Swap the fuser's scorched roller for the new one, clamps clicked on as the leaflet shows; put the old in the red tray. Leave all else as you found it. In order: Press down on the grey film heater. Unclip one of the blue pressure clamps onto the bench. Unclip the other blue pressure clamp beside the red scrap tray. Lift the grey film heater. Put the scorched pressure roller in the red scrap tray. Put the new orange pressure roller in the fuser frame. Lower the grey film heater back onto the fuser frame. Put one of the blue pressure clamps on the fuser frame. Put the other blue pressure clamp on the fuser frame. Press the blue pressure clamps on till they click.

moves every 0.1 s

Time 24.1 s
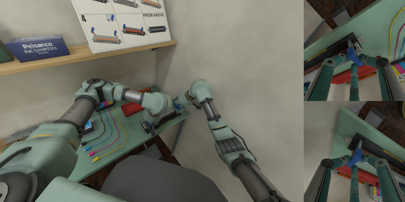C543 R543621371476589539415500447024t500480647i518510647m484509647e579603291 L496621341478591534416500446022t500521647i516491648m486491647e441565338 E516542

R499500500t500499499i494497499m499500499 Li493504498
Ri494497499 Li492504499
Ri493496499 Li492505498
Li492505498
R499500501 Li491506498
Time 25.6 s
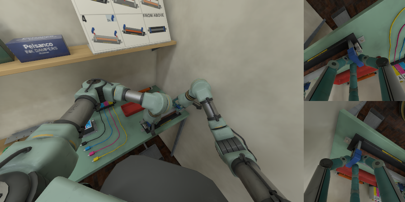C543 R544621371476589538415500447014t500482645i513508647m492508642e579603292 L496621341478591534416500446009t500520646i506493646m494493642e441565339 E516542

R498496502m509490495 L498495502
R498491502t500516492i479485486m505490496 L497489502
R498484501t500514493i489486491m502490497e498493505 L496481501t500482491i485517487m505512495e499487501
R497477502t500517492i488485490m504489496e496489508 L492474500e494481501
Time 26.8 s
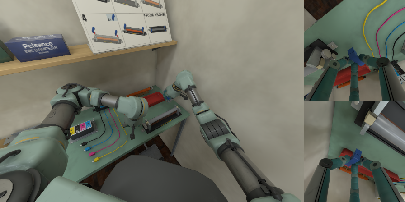C543 R528618387476589538415499447010t500480646i505506645m491506643e564590302 L474623337479592534415500447010t500521646i505495646m492495643e419568332 E516542

R497541505i493483492 L499532498e496535491
R500536500i494483492 L500523497e498528492
R500526499t500514493i500488496m497492499 L500514498e499519494
R500519498
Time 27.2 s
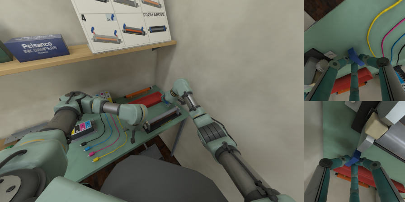C543 R527630389476589539415500447010t500479646i506506645m491505643e561594300 L473632337478591534415500447010t500521647i505495646m492495643e417577329 E516542

R500511498
Rt500517492
hold
hold
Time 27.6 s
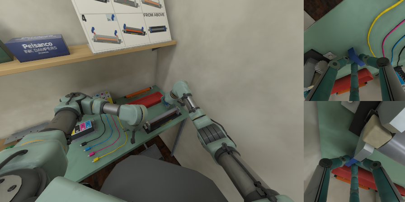C543 R527632389476589539415500447010t500479646i506506645m491505643e561595299 L473633337478591534415500447010t500521647i505495646m492495643e417578329 E516542

hold
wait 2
R502499498
hold
hold
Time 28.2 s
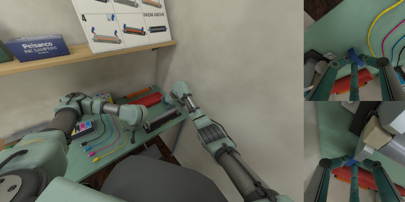C543 R527633389476589539415500447011t500479646i506506645m491505643e561595299 L473633337478591534415500447010t500521647i505495646m492495643e417578329 E516542

hold
Rt500513494i497495497m500496499 Lt500487494i495507496m501504499
Rt500504498i500497499m500498500 Lt500496499i499503499m500502500
Rt500499500i501500500m499500500 Lt500501500i501500500m499500500
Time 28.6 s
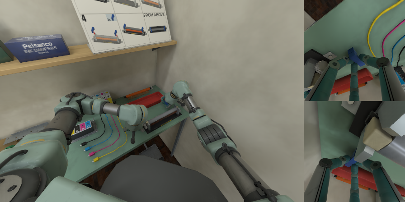C543 R527633389476589539415500447011t500479646i506507645m491506643e562595299 L473633337478591534415500447011t500522647i506494647m492495643e417578329 E516542

Rt500497500i502500500m498501500 Lt500502500i502500500m498499500
Rt500497500i503501500m496501500 Lt500503499i503499499m496499500
Rt500496500i504502500m495502501 Lt500503499i504498499m495498500
Rt500493500i515506500m491505502 Lt500509500i516492500m489494502
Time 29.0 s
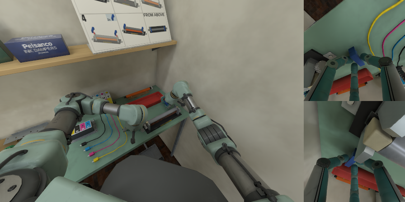C543 R527633389476589539415500447020t500474646i509509645m487508643e562595299 L473633337478591534415500447019t500526646i509492646m488493643e417578329 E516542

Rt500496500i514506501m491505503 Lt500506500m489494502
Rt500500501m492505503 Lt500501500i512495500m491495502
Rt500502500i506502501m495503502 Lt500496500i506498500m495497502
Rm497502501 L501497498
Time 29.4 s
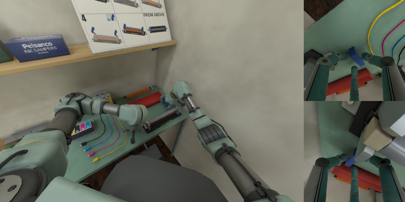C543 R527633389476589539415500447036t500473647i522514646m478513646e562595299 L473633337479591534415500447038t500528647i523486646m478487646e417578329 E516542

R500492498 L501492499
R500485498t500496500i504502500m495503500 L501484499500499500500t500504500i505498500m495497500
R500471495499504502500t500495500i505502500m495503500 L502471502501496497500
R500460490498508504500i504502500 L504460506501492494500
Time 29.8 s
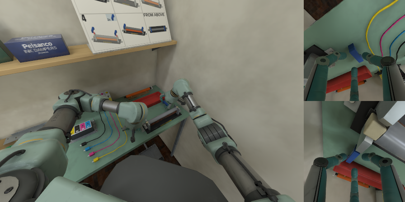C543 R527628388476589539414499448045t500469646i526515646m474515646e562594300 L473628337479592534416501445046t500531647i527485646m474485646e417574330 E516542

R499453482496513507500 L507453513502488490500e494469504
R499452475495517509500 L510452518502484486500e493474501
R499463474494520510500 L511462519502482484500
R499475476494522511500 L509473517503480483500
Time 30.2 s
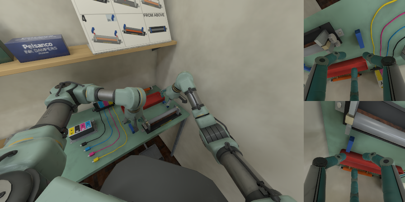C543 R527616382474588539407489464048t500468646i528516647m473516646e563594300 L476616343486593533427513433048t500532647i528484646m473484646e415566331 E516542

R499487479494522512500 L508484515503480483500
R499492481494522512500 L507490514503480483500
R499494481494522512500 L507492514503480483500
R499496480494522512500 L507494514503480483500
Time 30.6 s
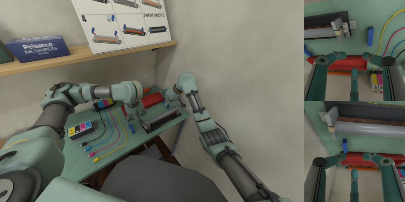C543 R526613377473587540404476487048t500468646i528516647m473516646e564598297 L478613347496594534446526420048t500532647i528484646m473484646e412566329 E516542

R498497478494522512500e496517492 L508494515503480483500
R498498477494522512500 L509496516503480483500
R498498477494522511500 L509496516503480482500
R498499477494522511500 L509496517504480482500e495517494
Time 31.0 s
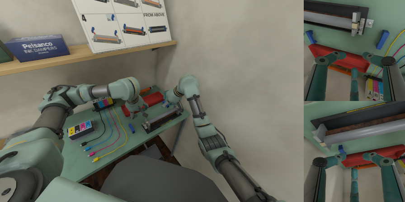C543 R525613371472586541407464511048t500468646i528516647m473516646e563604294 L481611353505593537470536412048t500532647i528484646m472484646e410568328 E516542

R498498477494522511500 L508496516504480483500e495518494
R499499477494522512500 L509496516504480483500e497517495
R499499478494522512500 L509497515503480483500
R499499479494523512500 L509497515503480482500
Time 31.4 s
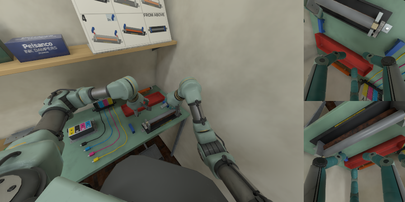C543 R525613364471585543417455534048t500468646i528516647m473516646e563608291 L484611358513590542496542410048t500532647i528484646m472484646e408573326 E516542

R498499480494523512500 L508497514503480482500
R498499481494522512500 L507497513503480483500
R498500479494522512500 L508497515503480483500
R498502476494522511500e511510490 L510497517503480483500
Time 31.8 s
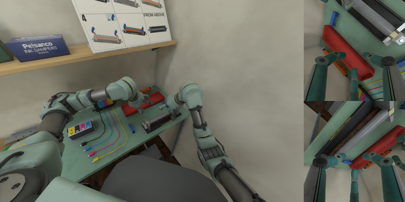C543 R524613359470584545434448554048t500468646i528516647m473516646e563612288 L486610363520586548523543413048t500532647i528484646m472484646e407576325 E516542

R498504475494521511500 L511497518503481483500
R499505476494519510500 L510498516503482485500
R499505481496515508500 L508498512503486488500
R499503487497511506500 L505499508502490491500
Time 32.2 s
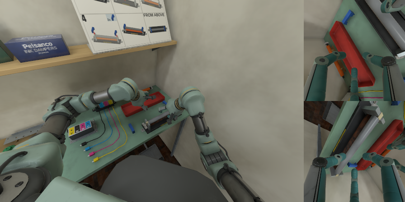C543 R523615352471584546451446568048t500468646i528516647m473516646e566616285 L489610368523581554544540420048t500532647i528484646m472484646e408580324 E516542

R500502492 L503498504501494495500
R500500495 L502498502
hold
hold
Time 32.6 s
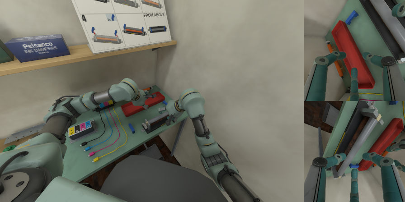C543 R523615351471584546455445571048t500468646i528516647m473516646e566617283 L489610369524580555549539422048t500532647i528484646m472484646e409581324 E516542

hold
hold
R499504501
R497510505501501501500
R494519510
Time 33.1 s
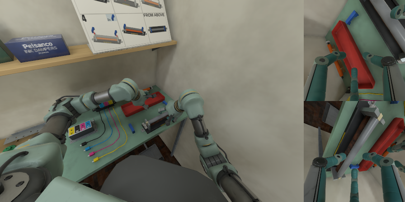C543 R523616352471584546455445571048t500468646i528516647m473516646e565618283 L489610369524580555549539422048t500532647i528484646m472484646e409581324 E516542

R491524513502501501500t500504500i496498500m503498500
R491524513502501501500t500511500i490494500m510494500
R493520511t500511500i490494500
R496513506t500502499i497498499m503498499
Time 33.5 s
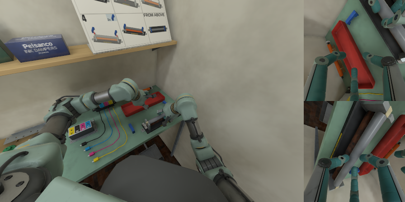C543 R520624356471583548457444571030t500477647i519511647m481512647e561621280 L489610369524580555549539422048t500532647i528484646m472484646e409581324 E516542

Rt500507497i490495496m509494496
Rt500514494i484490491m516490491
Rt500518493i480487489m520488489
R500501500i484488490m516488490
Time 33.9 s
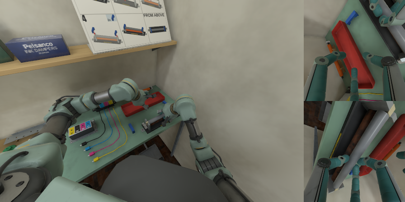C543 R520625357471582548457443570019t500477646i510510643m490511642e561621280 L489610370524580555549539422048t500532647i528484646m472484646e409581325 E516542

Ri489489493m510489493
hold
hold
R500499499495500498500e494494507
R500497499492500495500
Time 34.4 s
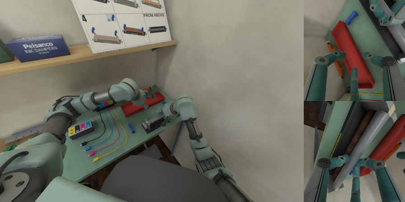C543 R520625357471584547456445571016t500477646i507510642m492511642e560621280 L489610370524580555549539422048t500532647i528484646m472484646e409581325 E516542

R500492499492500495500
R500485499
R500476499
R501469499499499499500e508479518
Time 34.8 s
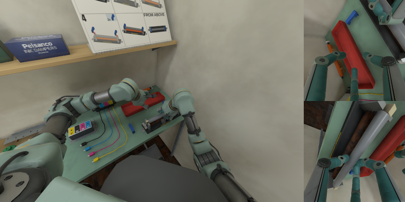C543 R520622357474587542454451574015t500476646i506510642m493510641e559617284 L489610369524580555549539422048t500532647i528484646m472484646e409581324 E516542

R503465501500496498500e517473522
R505465505501492496500e520470523
R508468510503486494500
R510471513504481492500
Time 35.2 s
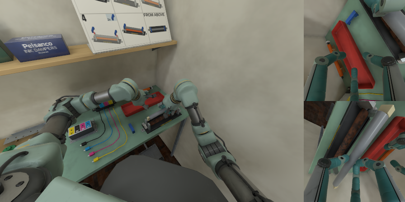C543 R521612359475588541446452569015t500477646i506509642m494510641e564609291 L489610369524580555549539422048t500532647i528484646m472484646e409581324 E516542

R512474515505478491500
R513475515505476490500e511472516
R513476516505476490500e514470516
R513476516506476490500e512470515
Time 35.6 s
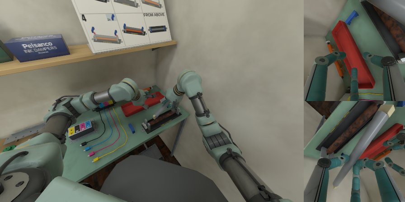C543 R524605364474589538426456551015t500477646i506509642m494510641e567600296 L489610369524580555549539422048t500532647i528484646m472484646e409581324 E516542

R513476517506476490500
R513476517506476490500 L501499498
R512476516506476490500 L505501495
R512477516506476490500t500518492i494490494m506491495 L511503491
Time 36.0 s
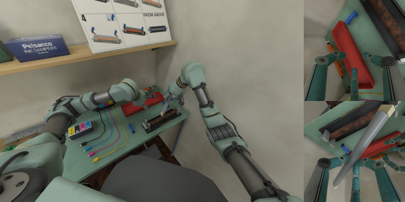C543 R528599369474589537412462528015t500477646i506510642m494510641e570592300 L490610369524580555549539422048t500532647i528484646m472484646e409581324 E516542

R512477516506476489500 L523507484
R513477516506476489500 L535512477
R513477516505476489500e492473511 L546516470
R513476516505476490500 L553519465
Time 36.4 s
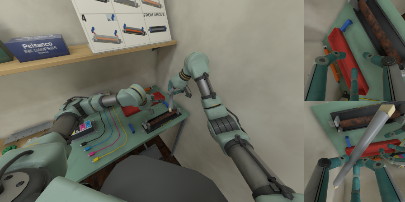C543 R532592375475590535404472503015t500477646i506510642m494510641e569584303 L500614363524580555549539422048t500532647i528484646m472484646e416584327 E516542

R512476516505476490500 L554519464
R512476516506476490500 L550518466
R512477515506477490500 L539514473
R511479513506479490500 L528510480
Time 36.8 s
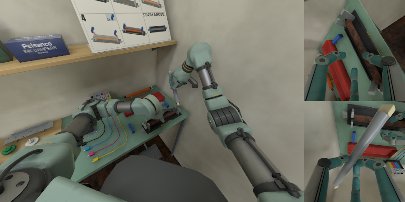C543 R535586380476591534404482478015t500477646i506510642m494510641e567575306 L514620353524580555549539422048t500532647i528484646m472484646e431588330 E516542

R508483510504483492500 L517505487
R506487507503488494500 L509502492
hold
hold
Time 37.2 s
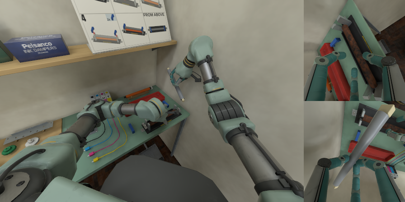C543 R537583383477591533407489465015t500477646i506510642m494510641e566569307 L517621351524580555549539422048t500532647i528484646m472484646e436590330 E516542

R501497499501499499500
hold
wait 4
R501498497
R501498496
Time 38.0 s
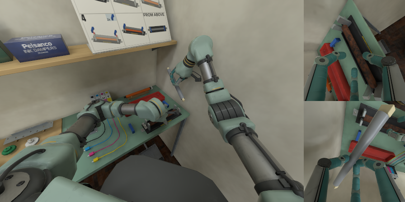C543 R537582383477591534407490465015t500477646i506510642m494510641e566569307 L517621351524580555549539422048t500532647i528484646m472484646e436590330 E516542

hold
hold
R500498497
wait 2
L502502501
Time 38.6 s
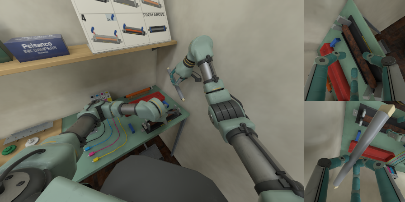C543 R537582383477591534407490465015t500477646i506510642m494510641e566569307 L517621351524580555549539422048t500532647i528484646m472484646e436590330 E516542

L503506504
L505513509
Ri495488494m505490495 L507519513
L508522515
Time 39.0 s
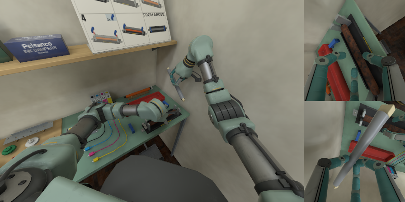C543 R537582383477591534407490465015t500477646i506510642m494510641e566569307 L518624354524580555549539422048t500532647i528484646m472484646e436592329 E516542

L507521514
L506516511501500499500
L504511507t500496500i497502500m503502500
L503507504t500488500i490505500m510506500
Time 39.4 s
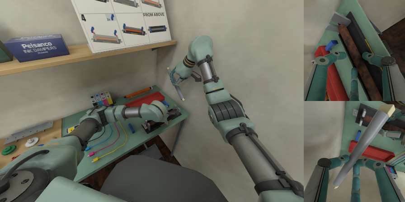C543 R537582383477591534407490465015t500477646i506510642m494510641e566569307 L520631358524580555549539422044t500530647i527485646m474485646e437596327 E516542

L502504503i490505500
Lt500498499i496502499m504502499
Lt500493496i492505495m508505495
Lt500486492i484509490m516509490
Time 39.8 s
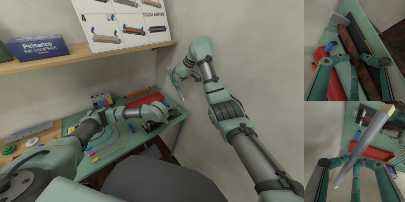C543 R537582383477591534407490465015t500477646i506510642m494510641e566569308 L520632358525580555549539422027t500524646i517490644m483490644e437597327 E516542

Lt500481490i480512487m520512487
L499498500i485510491m516510490
Lt500478491i489512493m515512491
Lt500478490i492512494
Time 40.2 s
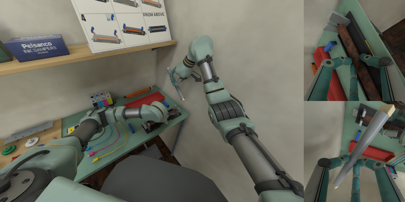C543 R537582383477591534407490465015t500477646i506510642m494510641e566569307 L520632358525580555549539422019t500524646i509490641m488491643e437597327 E516542

Li493513494m513512491
Li493514494m513513491
hold
Li494515494m512513491
L499493499
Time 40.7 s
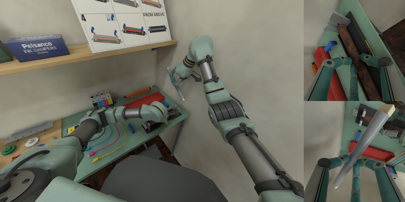C543 R537582383477591534407490465015t500477646i506510642m494510641e566569307 L520632359525580555549539422019t500524646i509490642m488491643e437597327 E516542

L498488498
L498480498i495516494m512514491
L499474498
L499470498
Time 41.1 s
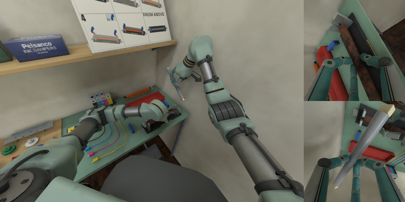C543 R537582383477591534407490465015t500477646i506510642m494510641e566569307 L520628358525580555549539422019t500525646i509491642m488492643e437595328 E516542

L500467498i496516493m510514491
L499461500
L495458503
L483465515497500499500i499516495
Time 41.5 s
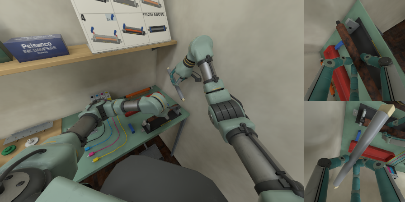C543 R537582383477591534407490465015t500477646i506510642m494510641e566569307 L519618359525579556549539422018t500525646i509491642m488492643e437588331 E516542

L470477528495500498500m509513492
L459490540493500497500
R500498498 L452497548493500496500
L450501550493500496500i499517495m508513493
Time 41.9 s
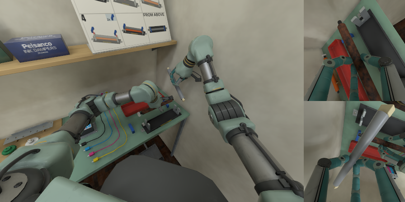C543 R537582383477591534407490465015t500477646i506510642m494510641e566569307 L510613369526582551550533420019t500525646i509492642m488492643e427584330 E516542

L449503550494500495500
L449503550494500495500
L450504549494500495500t500476488i500517494m507514493
L454507546494500496500e484502492
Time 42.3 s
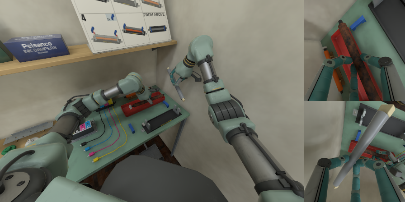C543 R537582383477591534407490465015t500477646i506510642m494510641e566569307 L494615384531584545552525418019t500525646i510492642m489492643e416584326 E516542

L460510539495500497500e491504494
L472513527497500498500i500516495m506515493
L484513514
L494510505
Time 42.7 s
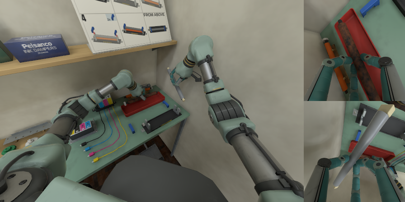C543 R537582383478591534407490465015t500477646i506510642m494510641e566569307 L484619394533585541552519417019t500525646i510492642m488492643e414585324 E516542

L498506500500500500500
L500502499i501516496m505516493
hold
hold
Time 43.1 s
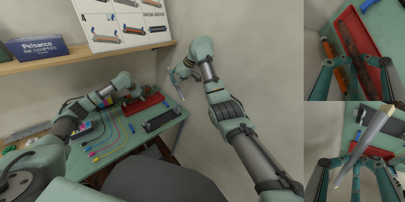C543 R537582383477591534407490465015t500477646i506510642m494510641e566569307 L484621395533585541552519417019t500525646i510492642m488492643e413586324 E516542

hold
L501502498
L500506498500499500500
L500515497500498501500
L500522497499497501500
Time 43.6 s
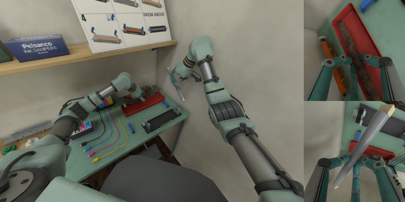C543 R537582383477591534407490465015t500477646i506510642m494510641e566569307 L484623395533585541553519417019t500525646i510492642m488492643e413587324 E516542

L500524497499497501500
L500522498
L500518498500498501500
L500513498
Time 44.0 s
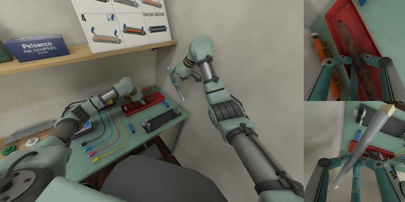C543 R537582383477591534407490465015t500477646i506510642m494510641e566569307 L484630394531586541555519418019t500525646i510492642m488492643e414591322 E516542

L500508498
Lt499475487i502515496
hold
hold
